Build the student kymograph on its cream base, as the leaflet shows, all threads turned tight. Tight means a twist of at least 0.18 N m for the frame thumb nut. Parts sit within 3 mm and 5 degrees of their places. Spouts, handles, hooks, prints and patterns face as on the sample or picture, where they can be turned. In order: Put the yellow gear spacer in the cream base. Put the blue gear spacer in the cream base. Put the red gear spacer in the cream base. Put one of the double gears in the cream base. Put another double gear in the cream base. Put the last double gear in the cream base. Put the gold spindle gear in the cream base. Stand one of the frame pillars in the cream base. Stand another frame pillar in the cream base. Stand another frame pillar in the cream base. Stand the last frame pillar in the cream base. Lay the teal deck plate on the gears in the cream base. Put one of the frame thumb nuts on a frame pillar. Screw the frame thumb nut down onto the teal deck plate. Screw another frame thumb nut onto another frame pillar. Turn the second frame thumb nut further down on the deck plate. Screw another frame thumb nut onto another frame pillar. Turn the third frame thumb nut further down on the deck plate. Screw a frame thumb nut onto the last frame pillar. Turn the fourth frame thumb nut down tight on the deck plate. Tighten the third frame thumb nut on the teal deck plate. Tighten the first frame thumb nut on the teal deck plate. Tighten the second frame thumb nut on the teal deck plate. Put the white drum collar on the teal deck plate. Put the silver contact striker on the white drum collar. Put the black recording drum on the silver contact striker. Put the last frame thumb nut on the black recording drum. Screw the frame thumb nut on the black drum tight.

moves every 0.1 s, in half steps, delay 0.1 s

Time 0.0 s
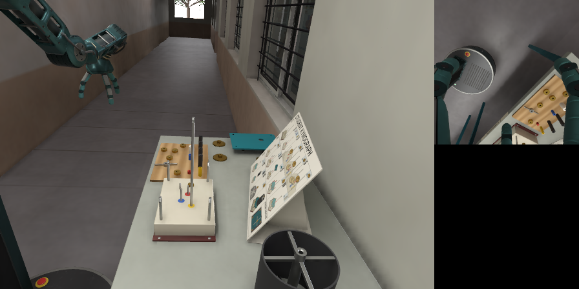C526 R388582520500600500599500516148t500416653i573542653m427542653e390530459

hold
R504508499501498496500t500506500i495497500m505497500
R511524496501498488500t500512500i490494500m510494500
R522540487502496476500t500511500i490494500m510494500
R533552475504492464500t500509500i491495500m509495500
R546550453504488456500t500506500i491495500m509495500
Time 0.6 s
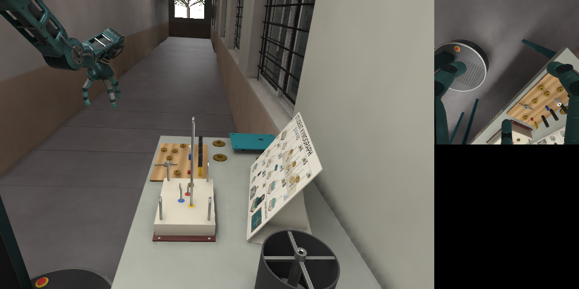C526 R393590517517599502597483520126t500429653i562536653m438536653e388534455

R555538433506488448500t500505500i491495500m509495500
R559524417506490450500t500505500i491495500m509495500
R562516410504490456500t500507500i491495500m509495500
R563510408503492468500t500508500i491495500m509495500
R565508408501496480500t500508500i490494500m510494500
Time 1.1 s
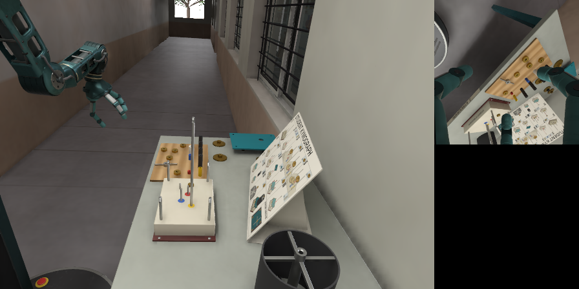C526 R410596496553584510580446527098t500439653i548528653m452528653e382548431

R564508410501498488500t500508500i490494500m510494500
R564508410500498490500t500508500i490494500m510494500
R565508408500500492500t500508500i490494500m510494500
R564506410500500492500t500508500i489494500m511494500
R560506411500500492500t500511500i490494500m510494500
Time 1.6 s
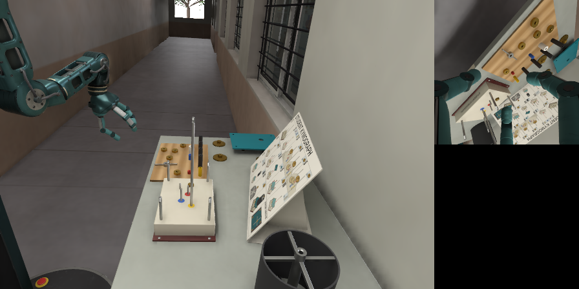C526 R428598472560579512574439528067t500451653i533519653m467519653e381553410

R555506414499500494500t500512500i495497500m505497500
R543504430499500496500t500513500i496498500m504498500
R530502450t500506499i498499499m502499499
R515502473t500509497i486492495m514492495
R506502491t500503500i499499500m501499500
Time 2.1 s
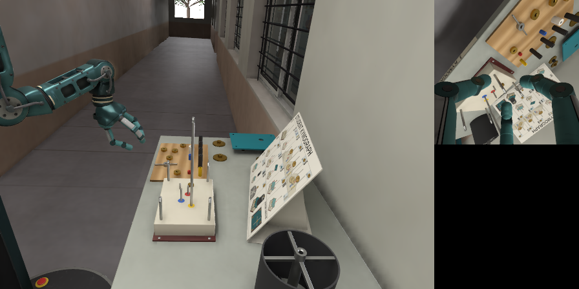C526 R438599455562577512572437528043t500466652i524514652m476514652e376553401

Rt500506499i493496498m507496498
R500500500t500516495i484491492m516491492
Rt500500501i504503501m496503501
Rt500496502 B500500502
B500500509
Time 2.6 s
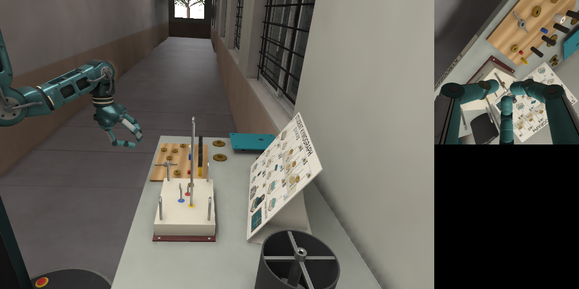C526 R438599455563577511572437528025t500475651i516509649m484509649e376553401

B500500519
B500500529
R499500502 B500500538
B500500545
R499500502 B500500553
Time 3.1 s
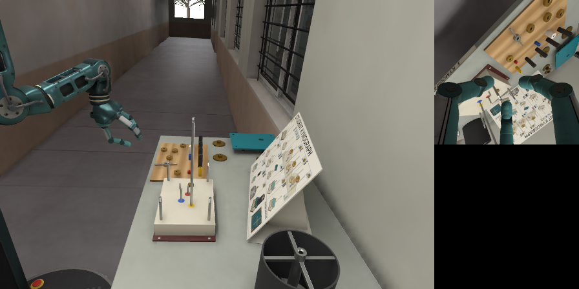C526 R432599463561577517569437535043t500470652i526515652m474515652e376553402

B500500560
R499500502500498500500 B500500566
B500500571
B500500575
B500500579
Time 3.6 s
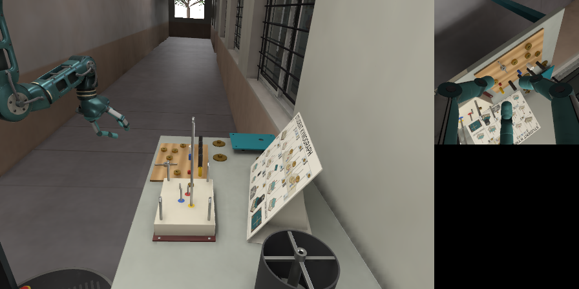C526 R415599479555577532559437551043t500470652i526515652m474515652e375553406

B500500581
B500500582
R499498499 B500500582
B500500581
B500500579
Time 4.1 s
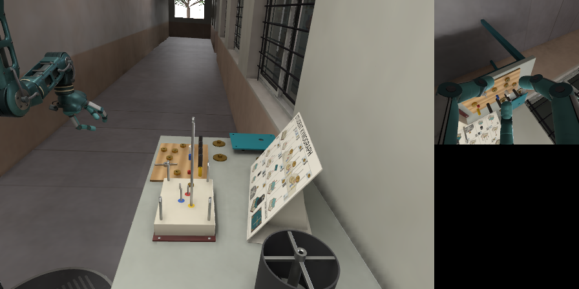C526 R385599493541577548538437567043t500470652i526515652m474515652e371553412

B500500576
B500500572
B500500566
B500500560
B500500553
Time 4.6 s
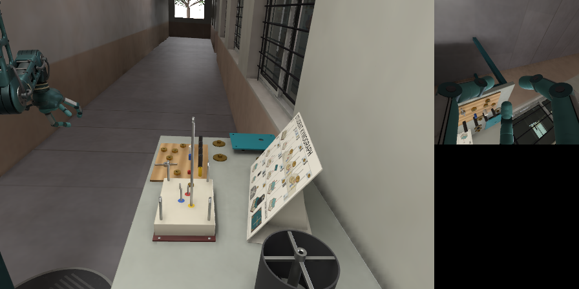C526 R361599497529577557521437575043t500470652i526515652m474515652e368553415

R502500499 B500500546
B500500538
B500500529
R501500502 B500500520
B500500510
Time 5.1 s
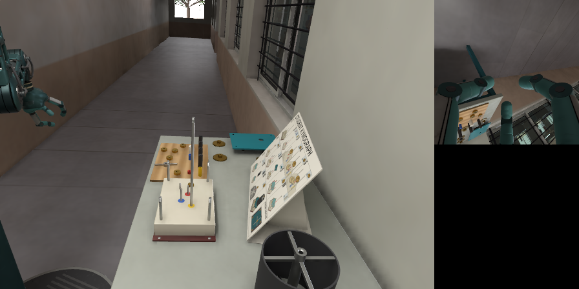C526 R347599496520577561510437577043t500470652i526515652m474515652e365553416

R502500501 B503500503
R502500499 B512500499
B524500499
B536500499
B547500500
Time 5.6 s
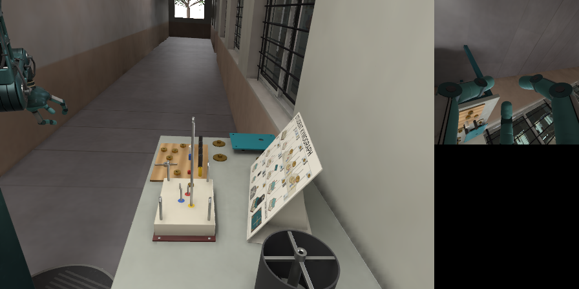C526 R348598502519577561509436577043t500470652i526515652m474515652e366553421

B555500500
B561500500
R501500502500502500500 B564500500
B564500500
B561500500
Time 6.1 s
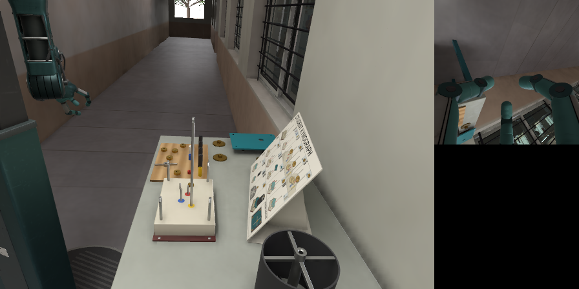C526 R360599536520577561510437577043t500470652i526515652m474515652e378553456

B557500500
R499500498 B549500500
B539500500
B528500500
B516500500
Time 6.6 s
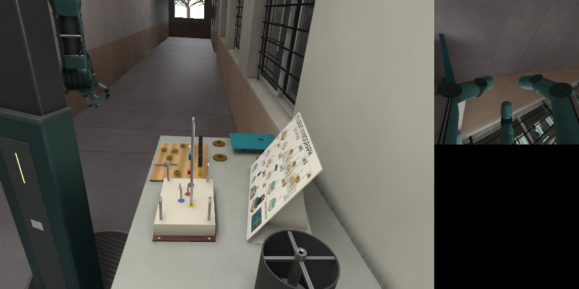C526 R368599560520577560510437577043t500470652i526515652m474515652e386553479

B505500497
B500500490
B499500477
B500500464
R503500503 B500500452
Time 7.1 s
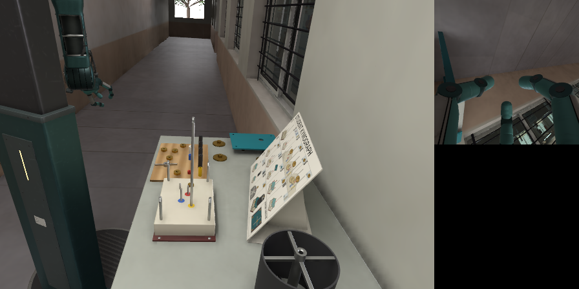C526 R374599560524577560514437576043t500470652i526515652m474515652e388553479

B500500443
B500500435
R501500497 B500500430
B500500425
B500500423
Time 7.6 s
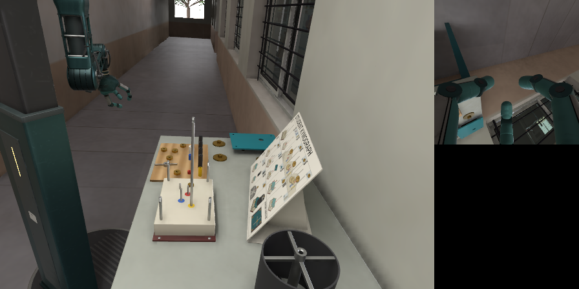C526 R396599559536577553531437571043t500470652i526515652m474515652e391553477

B500500423
B500500425
B500500429
B500500436
B500500445
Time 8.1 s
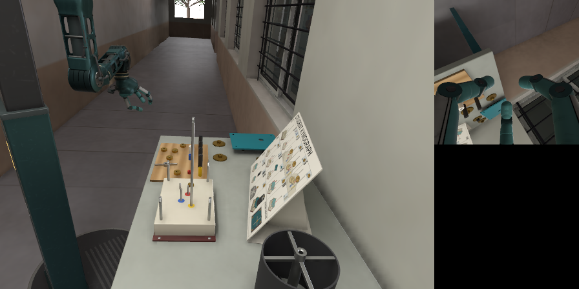C526 R422599551549577541549437560043t500470652i526515652m474515652e394553474

B500500455
B500500466
R499500502 B500500478
B500500490
hold
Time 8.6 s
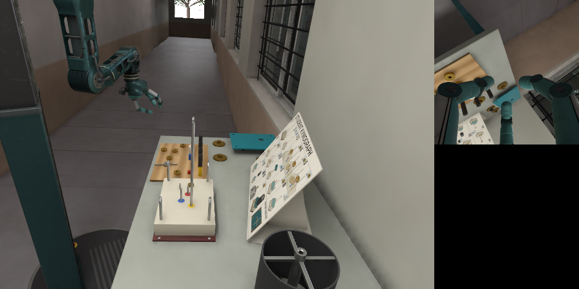C526 R434599544554577534557437553043t500470652i526515652m474515652e396553471

hold
R508502489498500499500 B500500500
R517506473496500499500
R529510452493498500500
R540514435488498499500
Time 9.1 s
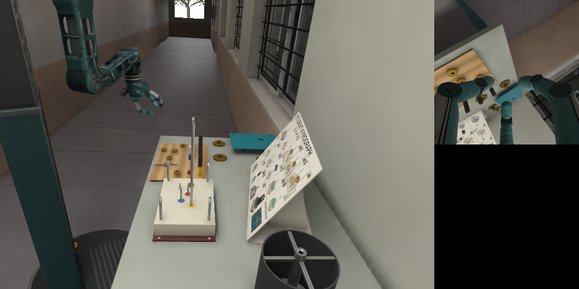C526 R436600540554578532557438554043t500470652i526515652m474515652e396553470

R550516422487498498500
R553516417487500498500
R553518415487500498500
R553520415485498497500
R554520416482498497500
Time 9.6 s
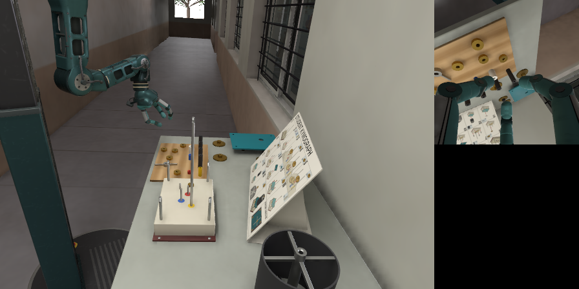C526 R450604519554580524555444562043t500470652i526515652m474515652e390553463

R556520417478498497500
R556522420469498495500
R558524424462496495500
R563528427459496496500
R565532431457496495500
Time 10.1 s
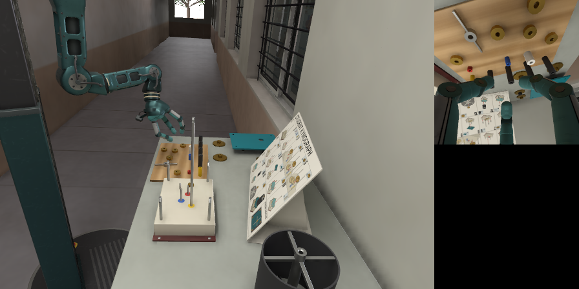C526 R465610496556583505551461577043t500470652i526515652m474515652e388553466

R569534436459494493500
R571534440462494495500
R571534447469496495500
R568532455476498496500
R552524468482498497500
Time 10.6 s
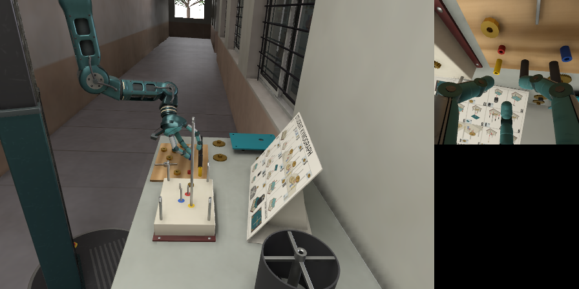C526 R483620479559578481546486588043t500470652i526515652m474515652e400553474

R534514483490500498500
R517506493
R507500497498500499500
hold
hold
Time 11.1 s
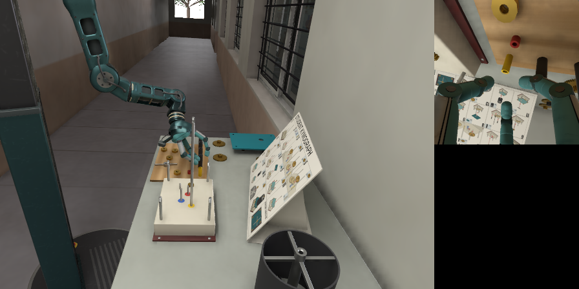C526 R489622475560576476546492589043t500470652i526515652m474515652e407553478

Rt500499500i491495500m505497500
Ri486492498
Ri481489491
Ri481489489
Ri482490488
